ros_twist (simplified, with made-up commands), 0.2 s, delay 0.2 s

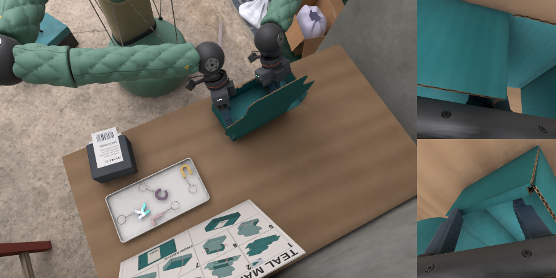R 879 -92 62, 52 3 -85, -73 53 -43, 67. L 907 105 18, 56 -6 -83, 11 99 0, 3. Base. Camera 1122 -372 849, -25 21 -94, 59 81 2

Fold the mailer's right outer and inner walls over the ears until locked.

right_twist: {linear: {x: 0.002, y: -0.016, z: 0.025}, angular: {x: -0.71, y: 0.17, z: 0.20}}
right_gripper: {position: 0.066}
left_twist: {linear: {x: 0.003, y: -0.001, z: -0.003}, angular: {x: 0.00, y: 0.00, z: 0.00}}
left_gripper: {position: 0.000}
cmd_vel: {linear: {x: 0.000, y: 0.000}, angular: {z: 0.00}}
